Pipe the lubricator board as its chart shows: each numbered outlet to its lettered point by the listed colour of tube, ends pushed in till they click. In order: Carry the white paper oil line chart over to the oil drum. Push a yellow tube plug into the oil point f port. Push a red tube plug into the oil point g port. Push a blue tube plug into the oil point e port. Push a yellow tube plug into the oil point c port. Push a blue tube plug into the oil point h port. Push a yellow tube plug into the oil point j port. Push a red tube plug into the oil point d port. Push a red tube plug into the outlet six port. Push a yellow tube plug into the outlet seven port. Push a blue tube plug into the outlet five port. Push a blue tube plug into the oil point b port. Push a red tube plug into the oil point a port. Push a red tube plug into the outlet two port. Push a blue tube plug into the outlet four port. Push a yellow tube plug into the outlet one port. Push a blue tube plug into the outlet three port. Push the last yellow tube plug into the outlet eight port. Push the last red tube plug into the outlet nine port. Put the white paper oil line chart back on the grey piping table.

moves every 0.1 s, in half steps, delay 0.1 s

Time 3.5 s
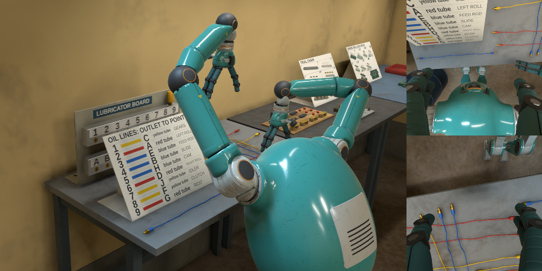C521 R587682695500600501425501434126t500425646i512574647m488574647e661622696 L524616651500600501574499567126t500575645i512426647m488426647e492595595

hold
R500494500e500492497 L501494499
R500478500501500501500e502472490 L503478497501500501500e507476493
R501460499e503444480 L504460496e511458489
R503448497501500501500e503428475 L506446494501500501500e513450490
R501440499501500501500e503422472 L504440496501500501500e514450495
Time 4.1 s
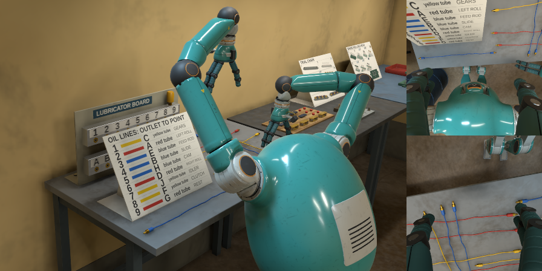C521 R587674695499600502425501434126t500425646i512574647m488574647e662612692 L525607650499600502574499567126t500575645i512426647m488426647e495587593

R500446500e500422469 L503448497e513452493
R501456501e498424469 L501456499e511456492
R503460500e496426470 L500460500e513460490
R500462500e493426470 L499462501e514460492
R499474501e485426470 L494474506499500499500e514464489
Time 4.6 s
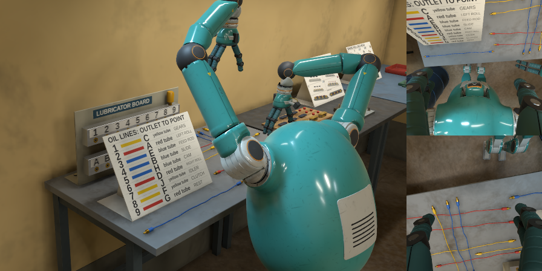C521 R587661695499600502425501434126t500425646i512574647m488574647e661591684 L526594649499600502574499567126t500575645i512426647m488426647e499575591

R497494503499500499500e479444478 L490494510497500497500e510478493
R497506503497500497500e485478496 L490510510
L493510507
hold
hold
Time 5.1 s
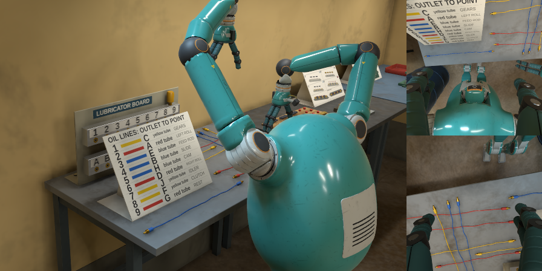C521 R586661696500600501425501433126t500425646i512574647m488574647e658584682 L524594651500600500574499567126t500575645i512426647m488426647e500572590

hold
L501498499
L503500500500500497500
L508502503501500496500
L514502503502498493500
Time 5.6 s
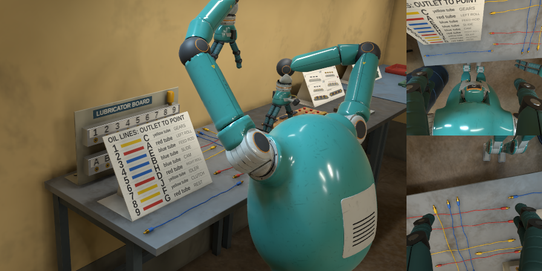C521 R586660695500600501425501433126t500425646i512574647m488574647e658584682 L525594651502600501574498567126t500575645i512426647m488426647e500572590

L521504502502496490500e500498500
L525506503502496487500e500496494
L530506505502494482500e496498490
R500500500 L538506505502492479500e496498490
L542508506500490475500e496498490
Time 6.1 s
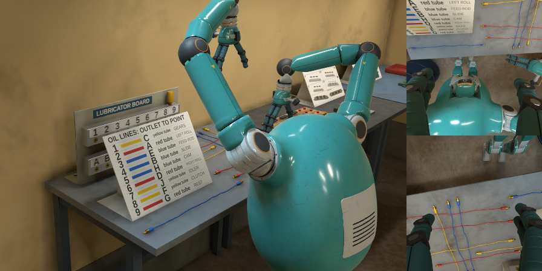C521 R587660695500600501425501433126t500425646i512574647m488574647e658584682 L532596652514599503570488570126t500575645i512426647m488426647e500572589

L548504506500488472500e497496491
L552500505499486467500e495498489
L556498506498482463500e493498487
L558494508495478460500e493498490
L559486509492474457500e493498487
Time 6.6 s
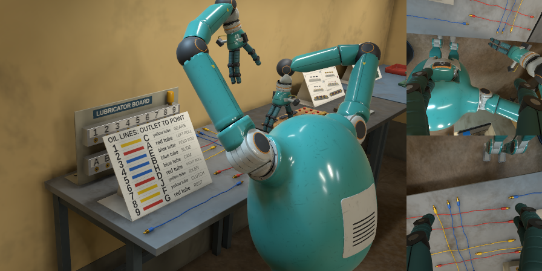C521 R587660695500600501425501433126t500425646i512574647m488574647e658584682 L549596655545589506551469580126t500575645i512426647m488426647e498571586

L556482512491470453500e490498484
L553476518488468450500e489500483
L549468522482464447500e492498483
L539462529478458443500e490498481
L528458537475454443500e489500483
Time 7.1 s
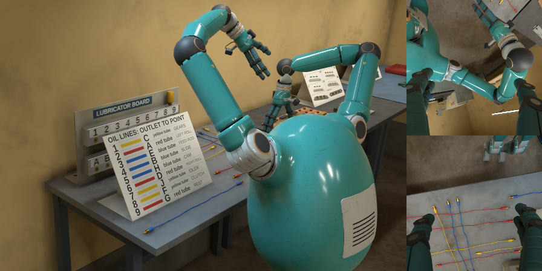C521 R587660695500600501425501433126t500425646i512574647m488574647e658584682 L562589659576564514511466594126t500575645i512426647m488426647e497570583

L514454545470450440500e489500480
L496454554467446437500e490498481
L478460563463442436500e488500479
L457468567458440434500e489500480
L435478571454438433500e489500477
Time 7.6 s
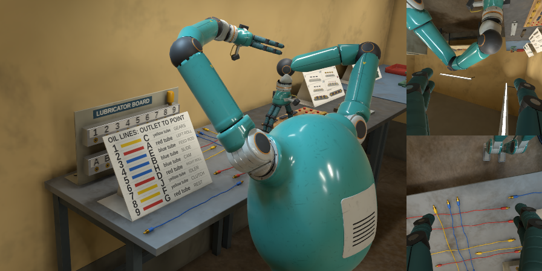C521 R587660695500600501425501433126t500425646i512574647m488574647e658584682 L562576674587523543454508588126t500575645i512426647m488426647e494570578

L423490570453436431500e489500477
L426492558456438434500e495496474
L436500546456442437500e499494476
L457500528458448440500e505490479
L487496507460456447500e510484473
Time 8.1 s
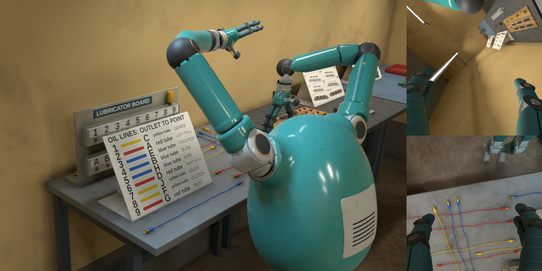C521 R587660695500600501425501433126t500425646i512574647m488574647e658584682 L542573692555503584446578533126t500575645i512426647m488426647e493569571

L506506492458460454500e513484476
L507518482458460460500e514484478
L490530479457458467500e514484478
L458548482454456472500
L421554485454450475500
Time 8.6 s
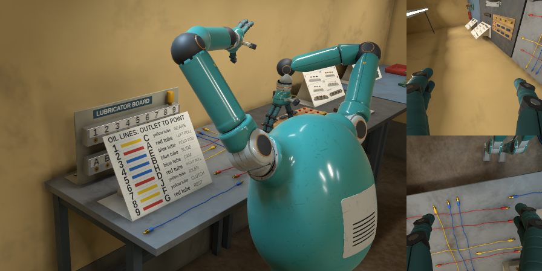C521 R587660695500600501425501433126t500425646i512574647m488574647e658584682 L538580688524525594477595480126t500575645i512426647m488426647e496565565

L389556483454446478500
L373554476455446482500
L370556464456446484500e497502494
L379554453456448484500e500500494
L393550442458452482500e496502496
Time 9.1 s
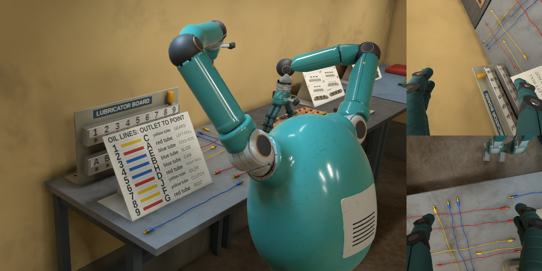C521 R586660695500600501425501433126t500425646i512574647m488574647e658584682 L508595681490558581511581443126t500575645i512426647m488426647e494566563

L409546435458456482500e496502496
R500500500 L423544430459460481500e494504500
L439540426459464481500e493506498
L453530426462468481500e496504499
L464524429466472483500e497502497
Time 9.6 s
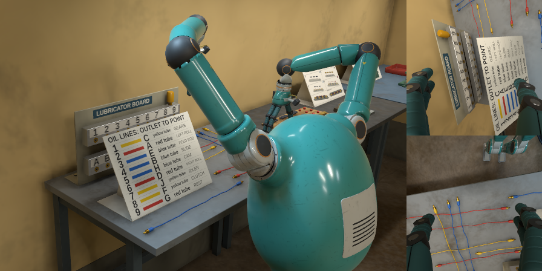C521 R587660695500600501425501433126t500425646i512574647m488574647e658584682 L486608662480586546548550428126t500575645i512426647m488426647e492567561

L473518432469476483500e496502499
L480514436469480483500e497502497
L485512442472482483500
L491508448475486486500
L494502453479488487500
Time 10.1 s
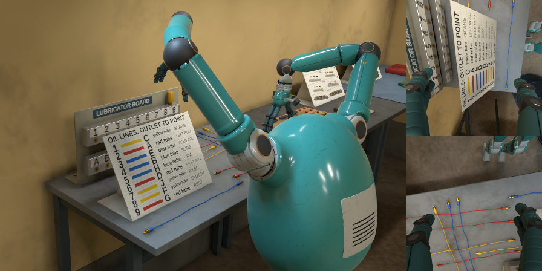C521 R587660695500600501425501433126t500425646i512574647m488574647e658584682 L480613642491598515570517430126t500575645i512426647m488426647e491568560

L495500460483490488500
L498500466485492490500
L499500473486494491500
L500498480490496493500
L500498489494496497500e506496500
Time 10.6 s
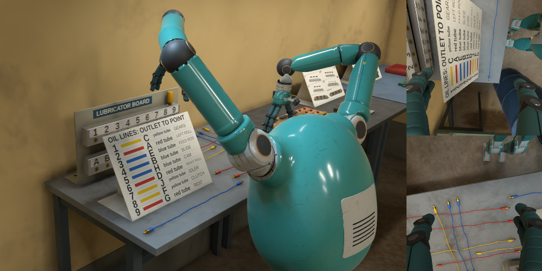C521 R587660695500600501425501433126t500425646i512574647m488574647e658584682 L480613633499600501575501434126t500575645i512426647m488426647e489569560

L500500494
L501500499499500499500
hold
hold
L500500500
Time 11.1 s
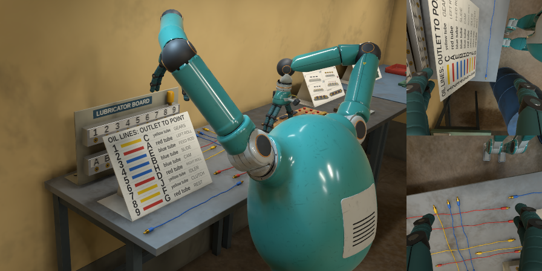C521 R587660695500600501425501433126t500425646i512574647m488574647e658584682 L480613632500600500576500435126t500575645i512426647m488426647e490569560

R501500501500502500500
R501496504
R503494509500502503500
R504492510501504504500e513502496
R507488513501506504500e514500495
R507486516501506504500e517502495
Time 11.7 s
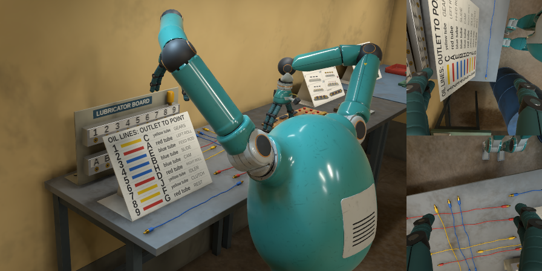C521 R587659697498600501424500435126t500425646i512574647m488574647e660585682 L480613632500600500576500435126t500575645i512426647m488426647e490569560

R508486520501506507500e520506495
R510484521501508507500e524510496
R511480523503508509500e527512496
R514482523501510510500e530514496
R515482524498510510500e528516498
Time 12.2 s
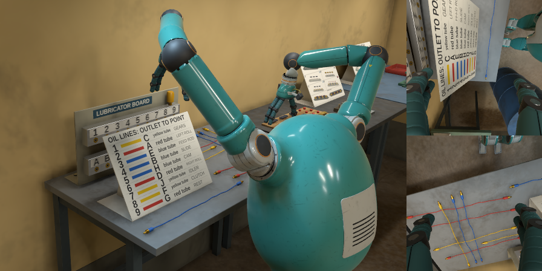C521 R590654702492600503420495440126t500425646i512574647m488574647e666587681 L480613632500600500576500435126t500575645i512426647m488426647e490569560

R514480526498510510500e528518498
R511482526500510511500e528522500
R511482526498508513500e531528503
R512484524497508514500e528528503
R510488524494508514500e525532506
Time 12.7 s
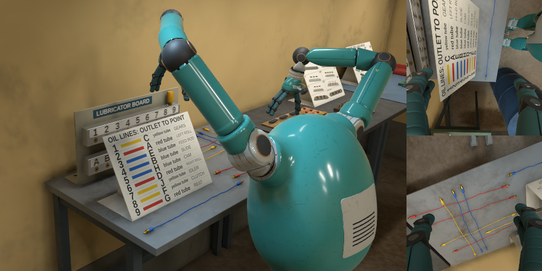C521 R593649709481598503416485448126t500425646i512574647m488574647e674593681 L480613632500600500576500435126t500575645i512426647m488426647e490568560

R505490523494506514500e521534510
R503492520494504514500e517538514
R498492518493504513500e511536517
R494496517491502511500e505540523
R490498515493500513500e500538523
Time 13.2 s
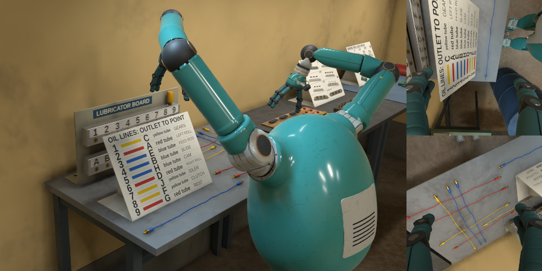C521 R594646715468595498416471454126t500425646i512574647m488574647e680603684 L480613632500600500576500435126t500575645i512426647m488426647e490569560

R481500512491498511500e497540528
R476500510491496511500e487536530
R469500505491492508500e480530531
R466494502493490507500e478524529
R460498499494490506500e468522534
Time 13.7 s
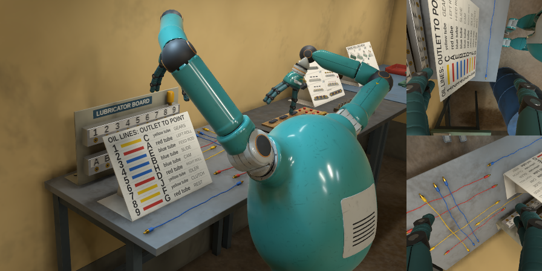C521 R589646718458590489421458455126t500425646i512574647m488574647e678613691 L480613632500600500576500435126t500575645i512426647m488426647e490569560

R458494497496488504500e464516532
R453494492496488501500e456512532
R449490491497486500500e454504530
R449490488499486499500e453496526
R452488485501486499500e452488522
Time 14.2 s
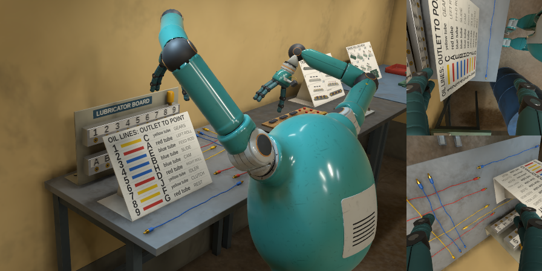C521 R575644716458588479429454447126t500425646i512574647m488574647e664616702 L480613632500600500576500435126t500575645i512426647m488426647e490568560

R454484484504486496500e449482519
R458484482504486493500e446476516
R465484484504488490500e452474511
R470482487506490489500e455466505
R476482490507490487500e456462501
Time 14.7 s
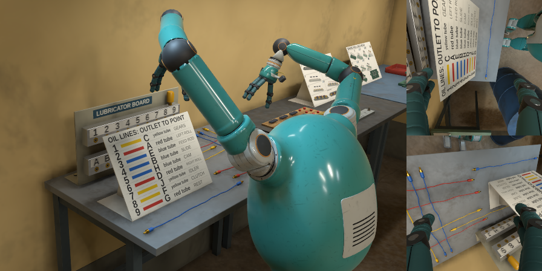C521 R564640712467592477433460437126t500425646i512574647m488574647e650609705 L480613632500600500576500435126t500575645i512426647m488426647e490568560

R486484491507492485500e463462497
R493480496507496485500e470462493
R499482499509498483500e473460490
R503480500509498483500e476458487
R506480500507500485500e479462487
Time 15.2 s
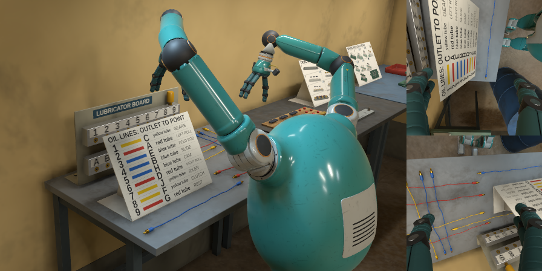C521 R562635711482597483432475431126t500425646i512574647m488574647e641598703 L480613632500600500576500435126t500575645i512426647m488426647e490569560

R508478503509502486500e482464487
R511478503509502486500e486466486
R513480504509502486500e486468483 Le503498503
R511480506507504487500e490468481
R513482504506504489500e492476486
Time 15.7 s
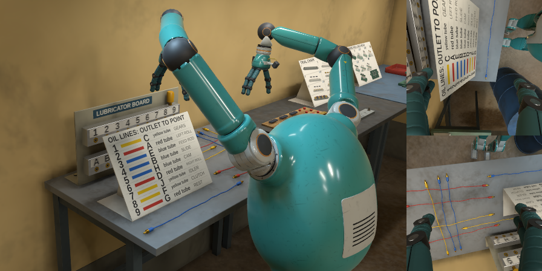C521 R565629711495599490429490431126t500425646i512574647m488574647e637589699 L480613632500600500576500435126t500575645i512426647m488426647e490568560

R511476503507504493500e499476484
R511482503506504492500e493480487
R508484503504502493500e496482487
R506490503503502494500e496486490
R504490501503502497500
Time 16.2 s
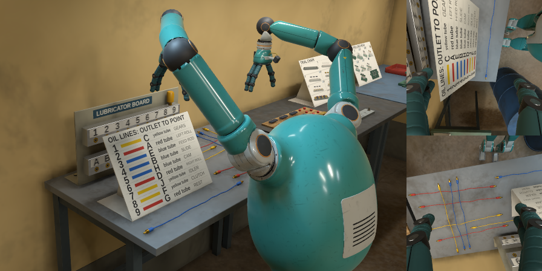C521 R568624712502600495426498433126t500425646i512574647m488574647e636584696 L480613632500600500576500435126t500575645i512426647m488426647e491568560

R506492500
R503496500501500499500
R500500500
hold
hold
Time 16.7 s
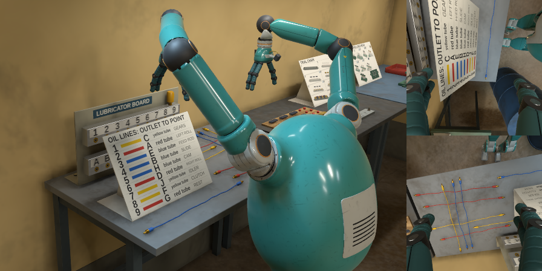C521 R569623712503600496425500433126t500425646i512574647m488574647e636584695 L480613632500600500576500435126t500575645i512426647m488426647e491568560

hold
hold
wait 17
Rt500507500i500493500m500493500 L490514513499500499500t500492500i500508500m500508500e484514515
Rt500512500i500488500m500488500 L477528525497500497500t500488500i500512500m500512500e474526531
Rt500511500i500489500m500489500 L471534531496500496500t500489500i500511500m500511500e478526541
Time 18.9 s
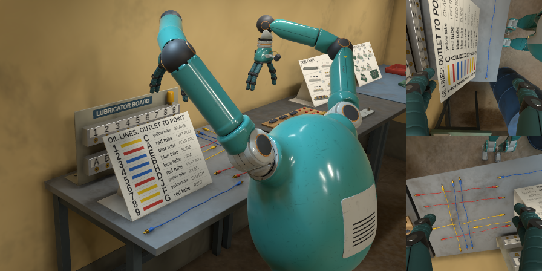C521 R569623712503600496425500433117t500432646i512566647m488566647e636583695 L478616634501600499576498435117t500568646i512434647m488434647e488571563

Rt500509499i500490499m500490499 L473534532496500496500t500492500i500511500m500511500e487522541
Rt500507500i500489500m500489500 L476530532497500497500t500493500i500511500m500511500e492518538
Rt500506500i500489500m500489500 L476532529497500497500t500494500i500511500m500511500e491520539
Rt500506500i500488500m500488500 L476530529497502497500t500494500i500511500m500511500e494520537
Rt500506499i500489496m500489496 L474534531497502497500t500494499i500511496m500511496e492524538
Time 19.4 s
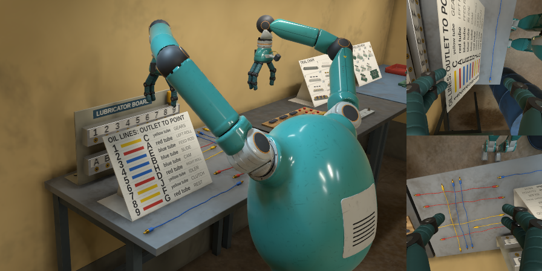C521 R569623712503600496425500433088t500444646i512549647m488549647e636583695 L471625643505600495576493435089t500556646i512450647m488450647e485577574

Rt500507500i500489492m500489492 L474534531499500496500t500493499i500511492m500511492e495522538
Rt500508500i500487485m500487485 L474532528499500496500t500492499i500513485m500513485
Rt500509497i500488488m500488488 L474534528497500497500t500491497i500511488m500511488
Rt500509493i500489492m500489492 L476534529497500497500t500490493i500504493m500504493
Rt500509489i500490497m500490497 L476534529497500497500t500490490i500502497m500502497
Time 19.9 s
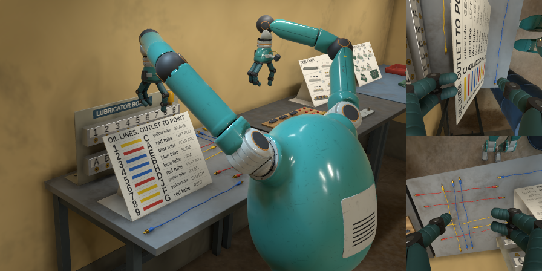C521 R568623712503600496425500433058t500456644i512531632m488531632e636583695 L464633650508599493575489435059t500544644i512469632m488469632e484582584

Rt500512487i500494499m500494499 L474534528497500497500t500489487
Rt500511491i500495500m500495500 L474534528497500497500t500489496i500504498m500504498
Rt500508495i500496500m500496500 L474534528497500497500t500503502i500501500m500501500
Rt500506498 L476536527t500502499
Rt500505500 L478534524t500499496
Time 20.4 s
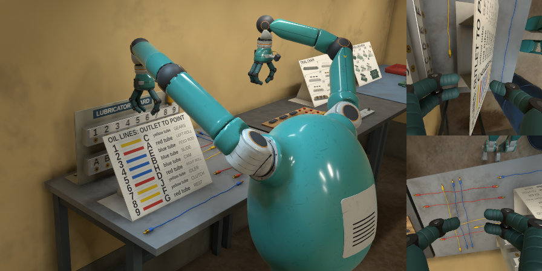C521 R568623712503600496425500433033t500472629i512521631m488521631e636583695 L457643658512599490575485435046t500534635i512471630m488471630e484594597

Rt500507500 L486520514500500500500t500492496i500505498m500505498
Rt500505499i500498499m500498499 Lt500500499i500499500m500499500
Rt500502500i500499500m500499500 Lt500501499
Rt500501499i500497499m500497499
Rt500501501i500501501m500501501 L503504500t500494499i500504500m500504500
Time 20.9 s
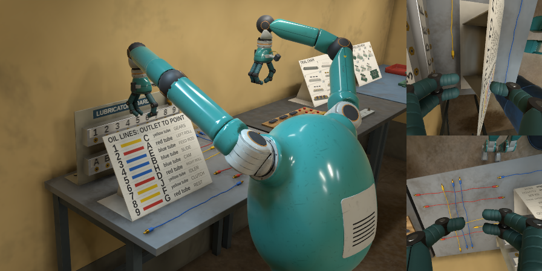C521 R568623712503600496425500433024t500478629i512519630m488519630e636583695 L455646660512599490575484435044t500532630i512470630m488470630e485600603

L517524492i500511500m500511500
L533544482500498500500e479468450
L534546478t500497500i500505500m500505500e478476452
L526538483t500498500i500503500m500503500e478496466
L514526492t500498500e483506480
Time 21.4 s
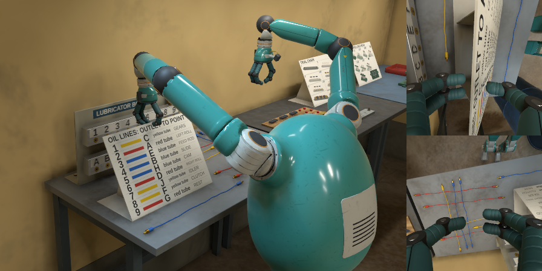C521 R568623712503600496425500433024t500479630i512520631m488520631e636583695 L461655657512599490575484436028t500525630i512480630m488480630e481595594

Lt500497500
Lt500500499
Lt500496498i500503499m500503499
Lt500499500i500501500m500501500
hold
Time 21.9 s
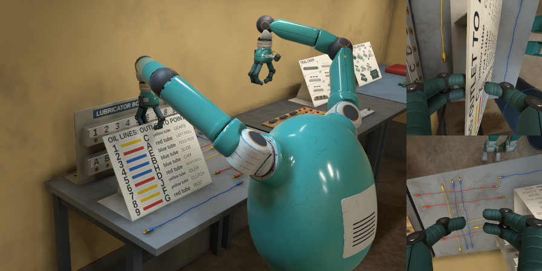C521 R568623712503600496425500433024t500479630i512520631m488520631e636583695 L462657656512599490575484436022t500521629i512482630m488482630e479596592

Lt500496501i500504501m500504501
Lt500495500
Lt500495500i500505500m500505500
Lt500496500i500505500m500505500
Lt500496500i500505500m500505500
Lt500496500i500505500m500505500
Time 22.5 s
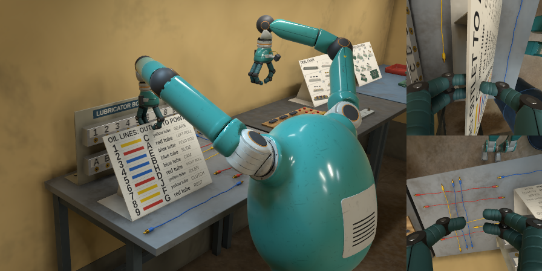C521 R568623712503600496425500433024t500479630i512520631m488520631e636583695 L462657656512599490575484436011t500516630i512488631m488488631e479596592

Lt500496500i500506500m500500499
Lt500496500i500506500
Lt500496500i500501500m500498500
Lt500498498i500503498m500502499
Lt500491493i500509493m500509496
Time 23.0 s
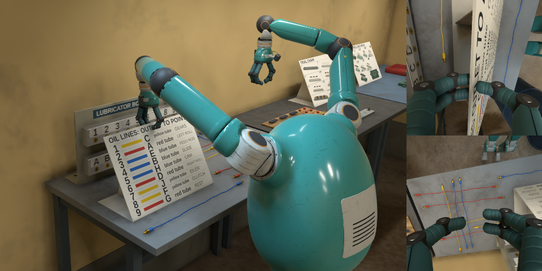C521 R568623712503600496425500433024t500479630i512520631m488520631e636583695 L462657656512599490575484436003t500511630i512492632m488489630e479596592

Lt500485488i500515489m500514492
Lt500483486i500517488m500514491
Lt500482487m500514492
Li500517489
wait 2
L510492490
